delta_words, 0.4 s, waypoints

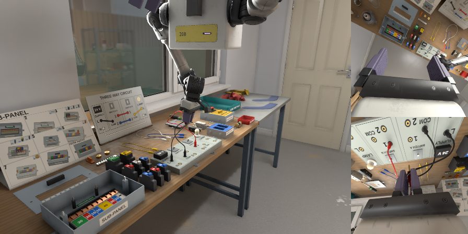R 56 343 1080, -18 97 15, -59 1 -81, 10. L -93 -111 776, -42 89 15, 32 0 95, 94. Base. Camera 1336, 0 29 96, 100 0 0

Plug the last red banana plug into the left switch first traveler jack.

R right 15 down 61 near 7 tipaway 5 ccw 22 tipleft 11 close 10 L right 0 B500500500
